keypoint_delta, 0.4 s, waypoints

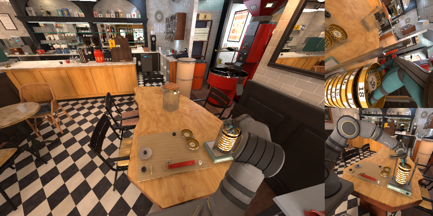R 451 537 543, 30 95 11, -7 -10 99, 51, tips 5 -7 103, 16 78 106, 5 37 62. Base. Camera 788, 0 56 83, 100 0 0

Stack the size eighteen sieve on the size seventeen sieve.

R500508500502502470498497528t498479489i502521493m500500501 B500500500
